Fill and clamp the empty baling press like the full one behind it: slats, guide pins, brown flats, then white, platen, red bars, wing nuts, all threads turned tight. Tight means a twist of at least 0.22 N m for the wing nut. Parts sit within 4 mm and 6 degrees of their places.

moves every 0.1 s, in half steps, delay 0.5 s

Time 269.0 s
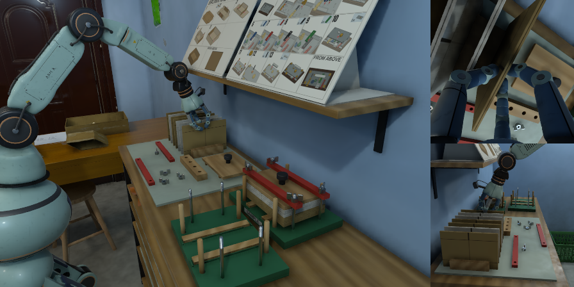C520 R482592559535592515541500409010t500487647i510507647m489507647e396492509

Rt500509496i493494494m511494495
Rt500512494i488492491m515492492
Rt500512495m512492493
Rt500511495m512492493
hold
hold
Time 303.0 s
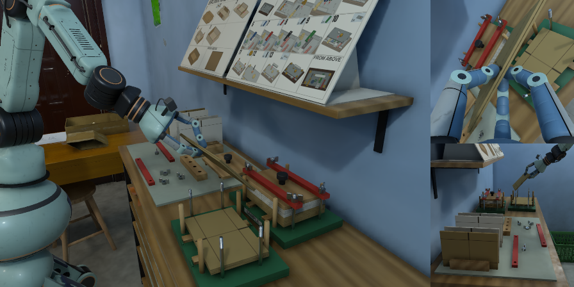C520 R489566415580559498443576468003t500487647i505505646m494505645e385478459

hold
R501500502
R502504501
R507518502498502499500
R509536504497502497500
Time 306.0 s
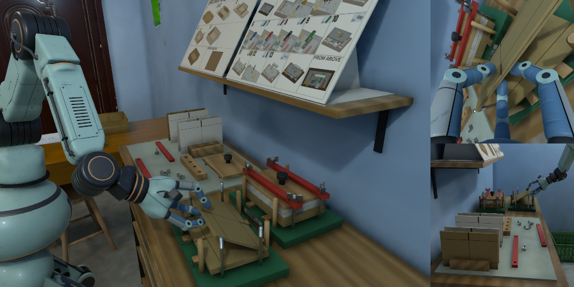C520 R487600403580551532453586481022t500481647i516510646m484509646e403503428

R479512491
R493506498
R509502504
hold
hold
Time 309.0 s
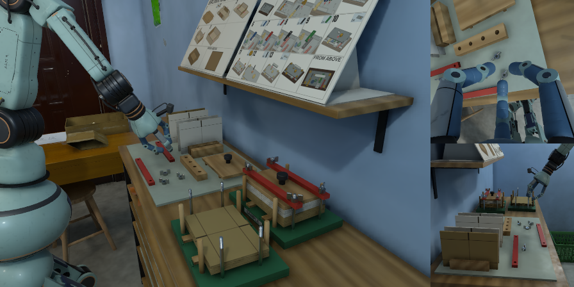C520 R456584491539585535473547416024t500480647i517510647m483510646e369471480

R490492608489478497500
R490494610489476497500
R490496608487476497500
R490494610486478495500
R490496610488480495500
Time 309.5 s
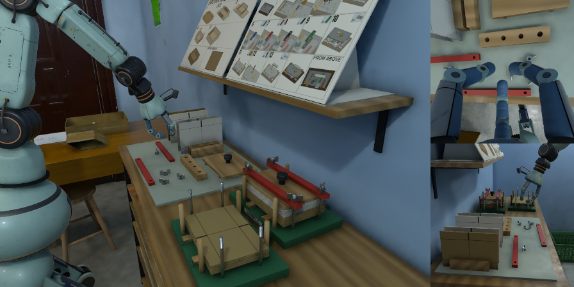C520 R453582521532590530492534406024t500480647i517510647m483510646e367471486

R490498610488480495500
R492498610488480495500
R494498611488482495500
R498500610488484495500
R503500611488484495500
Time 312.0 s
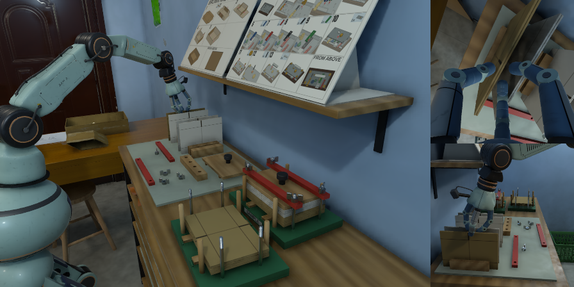C520 R457590614529595513541500409024t500480647i517510647m483510646e391511536

hold
Rt500505500i496498500m504497500
Rt500505500i495498500m504497500
Rt500505500i496498500m504497500
Rt500501500i495497500m504497500
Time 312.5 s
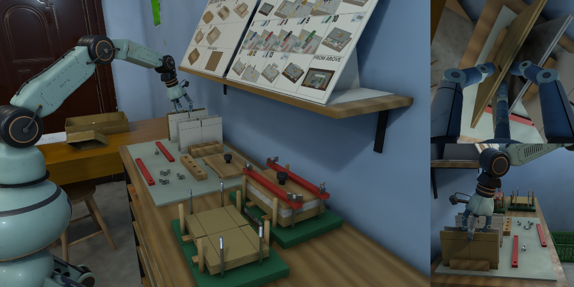C520 R458592614529595513541500409020t500482647i516509647m484509646e392512537

Ri495496500m499500500
Ri495496499m499500499
Ri494496499
Rt500505498i496497497m505497498
Rt500509496i491494494m510494496
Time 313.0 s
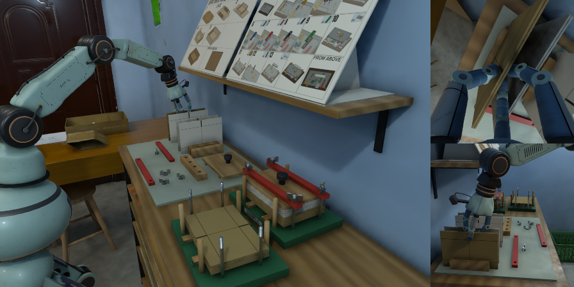C520 R458592614529595513541500409010t500486648i510507647m489507647e392512537

Rt500513494i488491491m514492493
Ri488491491
Rt500513494
Ri489491492
Rt500512494m509492494
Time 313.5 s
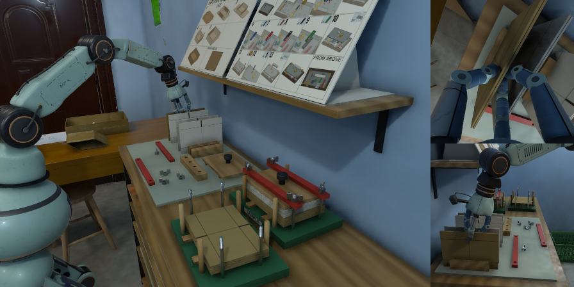C520 R458592615529595513541500409005t500486647i506505646m491506646e392512537

hold
R500496500
R500472500
R498444499502502499500
R485426490510504497500
R472418481520504497500i490490492
R457414464532506498500
R453416448543510497500
R464418433546514500500
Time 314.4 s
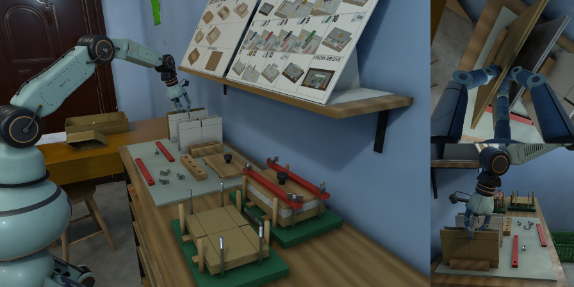C520 R458588615529595513541500409003t500487647i505505646m493505645e391510536

R479424423542516503500
R499440411533520506500i491490493m509492494
R511456402525522508500
R518472398519522509500
R524484394514522507500
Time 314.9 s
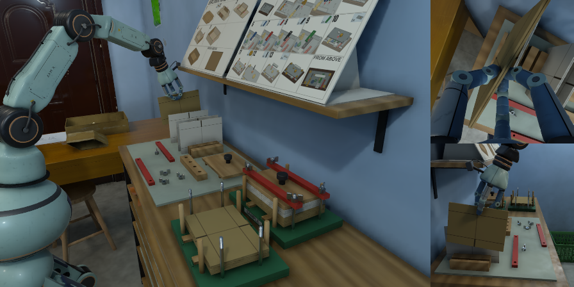C520 R448563604534585540534529410003t500487647i505505646m493505645e377483513

R527494393510522506500
R528502395506522507500
R529506393505524505500
R527506393505524505500
R528508395503522505500
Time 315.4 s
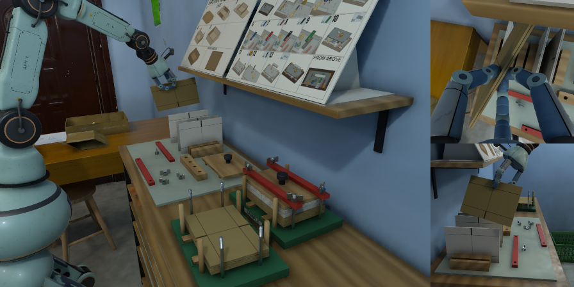C520 R451551578539575552514551415003t500487647i505505646m493505645e365472492

R530510395503522503500t501513493i492489493m508492494
R530510395503524503500
R530510395505524503500
R530512395505522503500t500512494i488492492m511493493
R528512395504522501500
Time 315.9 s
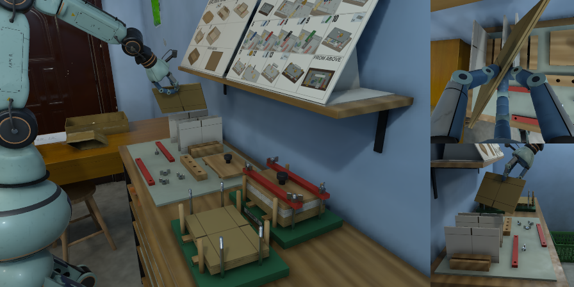C520 R458552551546574549496557418003t500487647i505505646m493505645e358469484

R528512395504524501500
R526512396504524501500
R524512396504522501500
R525510392504522499500
R526510394506524498500
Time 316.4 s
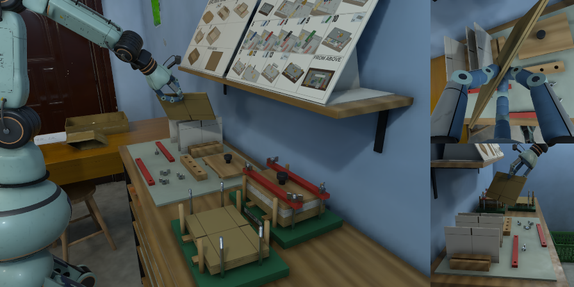C520 R467555519554573542476561424003t500487647i505505646m493505645e356469482

R526512394505524497500
R524512394505524497500
R522512395505524497500
R524510396507522496500
R524512394507522496500
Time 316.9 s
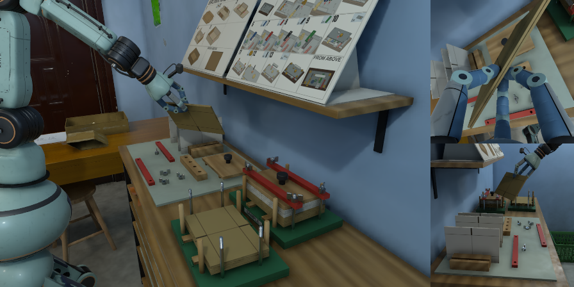C520 R474558489562571533461565435003t500487647i505505646m493505645e361469481

R523514392505524495500
R522512395505524495500
R520512397507522494500
R522514395506522492500
R522516395504522493500i489491492
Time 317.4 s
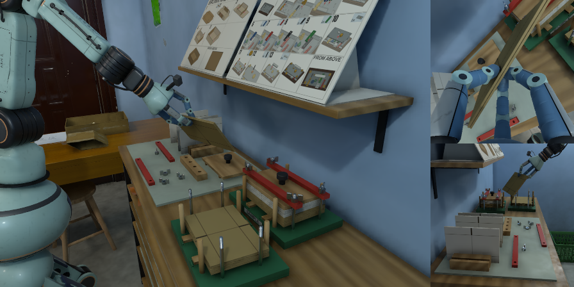C520 R480560463570567525452570448003t500487647i505505646m493505645e370471476

R520516395503522495500
R518520396503522495500
R517522400502522493500
R513520418501518496500
R511514439499514498500
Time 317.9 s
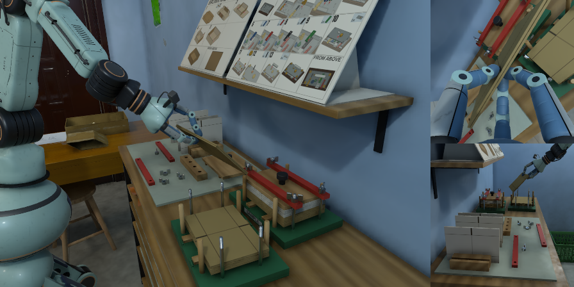C520 R486564430578561512446576464003t500487647i505505646m493505645e381475465

R504506470
R500502492
hold
hold
hold
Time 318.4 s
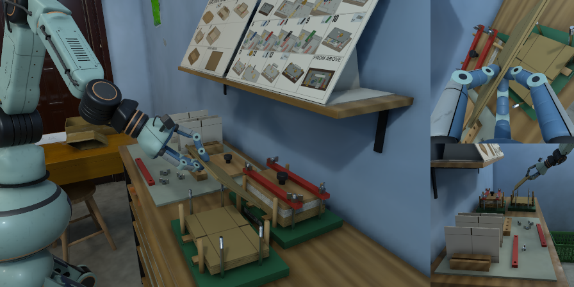C520 R490569406581558501444579475003t500487647i505505646m493505645e389481453

hold
R501500502
hold
hold
R505516503498500499500
R509536504497498497500
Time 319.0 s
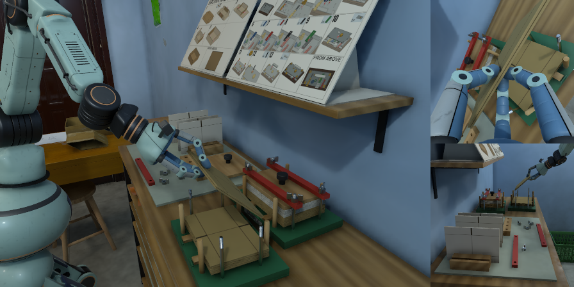C520 R490570404581558499443579475003t500487647i505505646m493505645e389481453

R512558505
R509570504
R507568502
R507558502
R505540503
R502522501t500509495i492492494m508495495
R498510501t500503498i497497498m503498498
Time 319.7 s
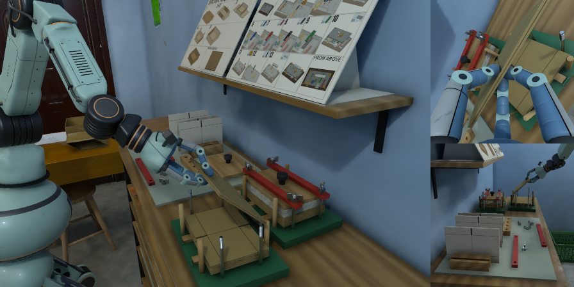C520 R492579405582557499445579474003t500487647i505505646m493505645e395486450

Rt500499500i501501500m499501500
R498498499t500497500i503502500m497502500
R499496498501498502500t500496500i504503500m496502500
R499496496509490504500t500494499i509504500m494503500
R496498493518480506500t500497499m494503501
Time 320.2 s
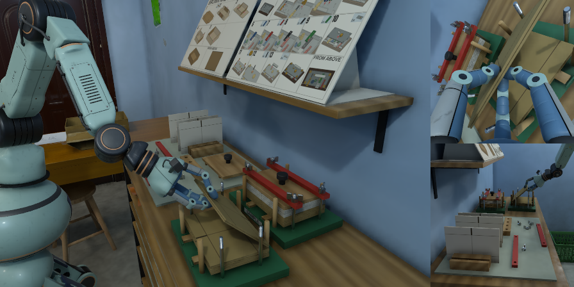C520 R493591406582557499445579474004t500486647i505505646m493505645e400490446

R494504491520478505500i506502501
R492508492519480503500t500501500m497501501
R492508494519482503500m498500501
R490510492517482502500i501500500
R480530489512490493500
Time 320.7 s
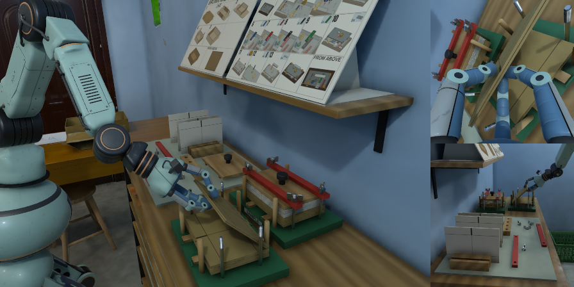C520 R493590405581558505445579475016t500480647i512508646m488508645e400491443

R472550489510496485500
R475556490508500483500
R479554491505500488500
R481544493502500493500
R480532493
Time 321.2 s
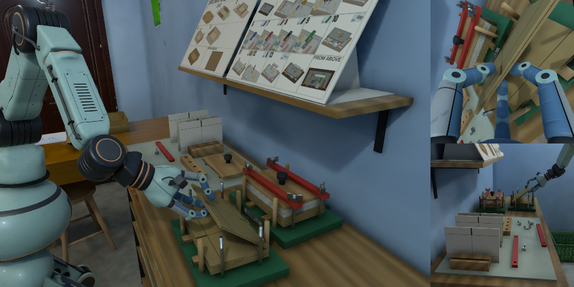C520 R489594403577556530448583479022t500481646i516510647m484510647e402498433

R477520492
R479512491500500500500
R493506498
R507502502
R509500504
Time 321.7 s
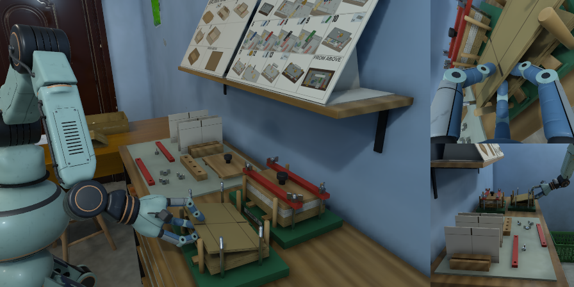C520 R483607401582547532456588483022t500481646i516510647m484510647e404507424

hold
hold
hold
R495502497
R489502497
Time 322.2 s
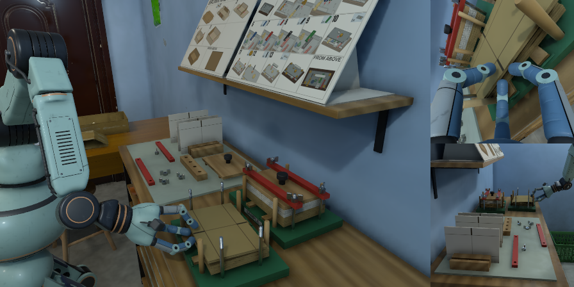C520 R482608400582547532456588483022t500481646i516510647m484510647e404508422

R486502495
R488502495
R493502496
hold
R500500500
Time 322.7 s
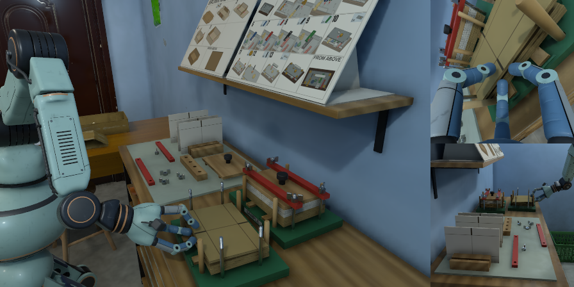C520 R480609400582547532456588483022t500481646i516510647m484510647e403508422

hold
R498496499
R484476494
R468456496500498500500t500499500i501500500m499500500
R457446526495492503500
R454446560488486507500
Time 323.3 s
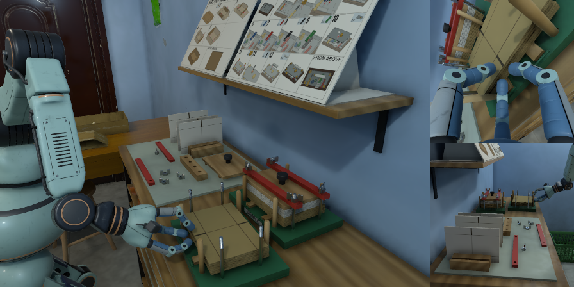C520 R479609399582547532456588483022t500481646i516510647m484510647e403508421

R458452584482480511500
R464462597481478513500
R470468603481476513500
R476474604483476513500
R481478607483476513500
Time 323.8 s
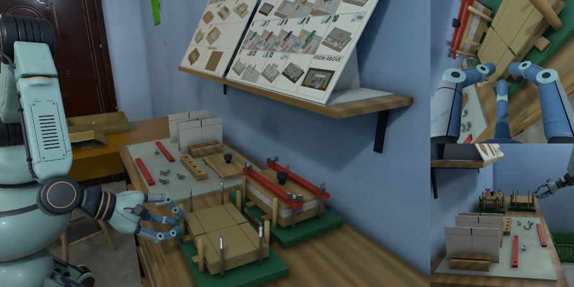C520 R470598405579551534455586476023t500480646i517510647m483510647e396496428

R484480610480476511500
R486480609480476511500
R487482607482476511500
R489484606484476508500
R492486610484476508500
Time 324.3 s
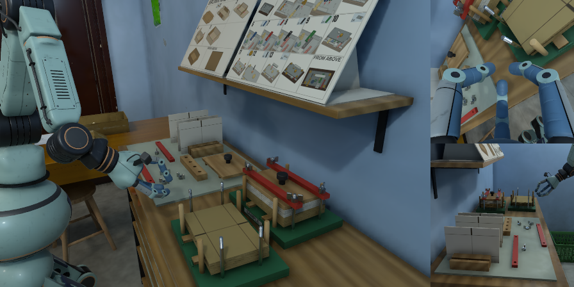C520 R462590432565566539453574452024t500480646i517510647m483510647e388481450

R490488610482478509500
R490488608483478507500
R490486608483476505500
R490488608485476504500
R490488608484478502500
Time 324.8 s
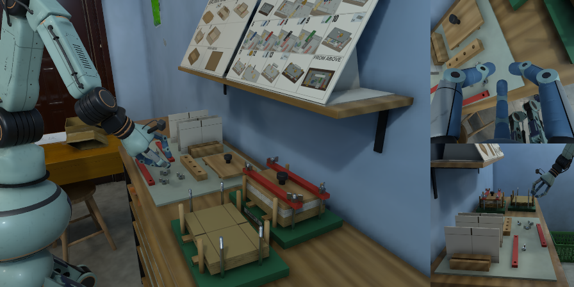C520 R459586466548579538461558429024t500480647i517510647m483510647e378474471

R490490608484478502500
R490490610485476500500
R490492608487476499500
R489492606487478499500
R489492606489478497500
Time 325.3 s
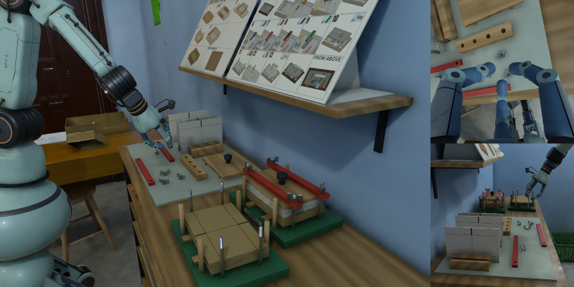C520 R456583496538587533476543413024t500480647i517510647m483510647e368471481

R488492611489478497500
R488494611489478497500
R490496608488478495500
R490496610488478495500
R492496610488478495500
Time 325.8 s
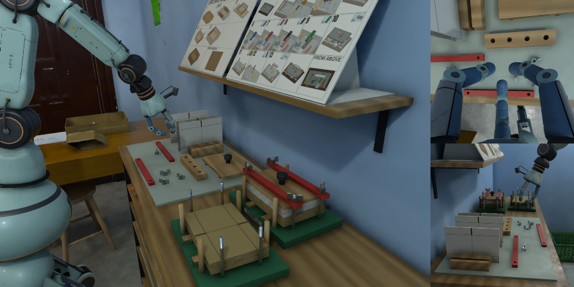C520 R453581523533590529494532406024t500480647i517510647m483510647e367471486

R494498609488478493500
R496500611488480493500
R501502612490482492500
R509504611489484490500
R515506610489484490500
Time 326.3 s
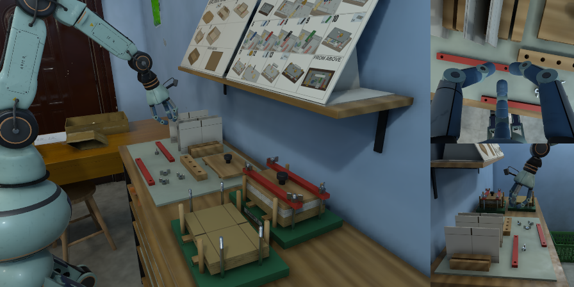C520 R450579553531592524515520403024t500480647i517510647m483510647e372475495

R523506610490486492500
R528504604492488494500
R525502585495490495500
R518502561497492497500
R511500532
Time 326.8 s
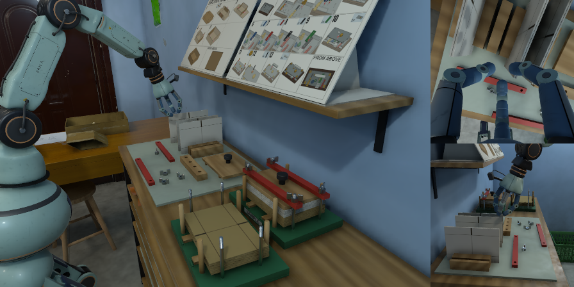C520 R452580584534592518532506405024t500480647i517510647m483510647e380484513

R505500509
hold
hold
R506514500500498500500
R511530503500496500500
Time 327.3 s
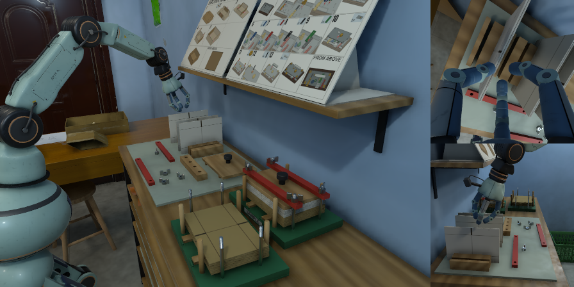C520 R457581603536592515539500408024t500480647i517510647m483510647e386497527

R514536505
R514534505
R514532505
R512528505
R505516503
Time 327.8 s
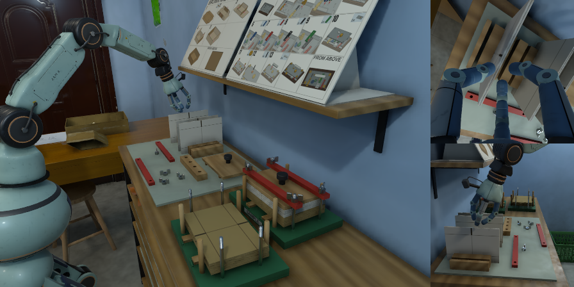C520 R459584604536592516541500409024t500480647i517510647m483510647e388498528

hold
R500500500
Rt500505500i496498500m505498500
hold
Rt500505500i496497500m505497500
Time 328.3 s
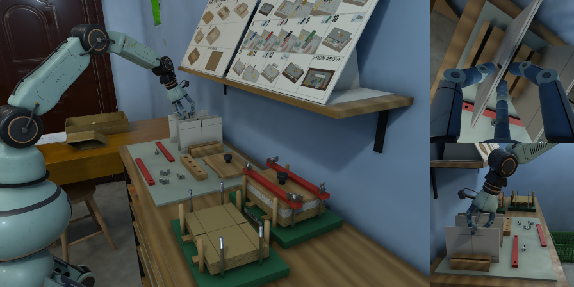C520 R462592605536592516541500409024t500480647i517510647m483510647e390503530

Rt500505500i496497500m505497500
Rt500505500i496497500m505497500
Rt500500499i495497500m503498500
Rt500499499i495497499m500499499
Ri494496499
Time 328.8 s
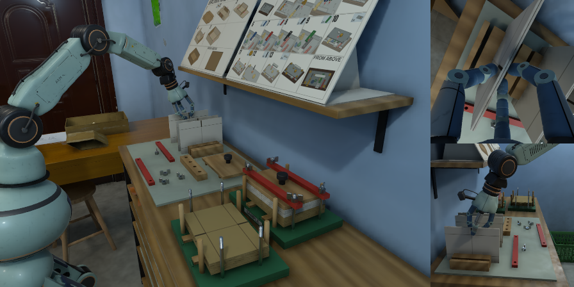C520 R462592605536592516541500409015t500485647i514508647m487508647e391503530

Rt500501500i498499499m502498499
Rt500506498i495497497m507495497
Rt500511495i491494493m512493493
Rt500512494i489492492m513492492
Ri490492493m511492493
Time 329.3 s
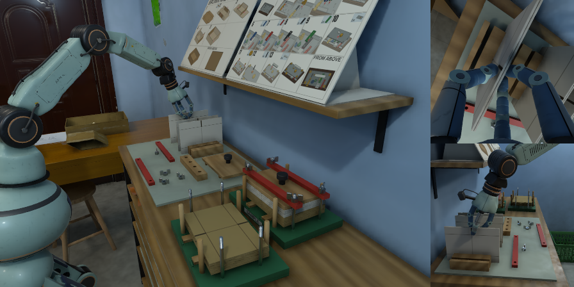C520 R462592605536592516541500409009t500484647i508505647m490506647e391503530

hold
hold
R500472500i491492494
R498444499499500498500
R484426488503500495500
R470422473508502492500i491491494m509491494
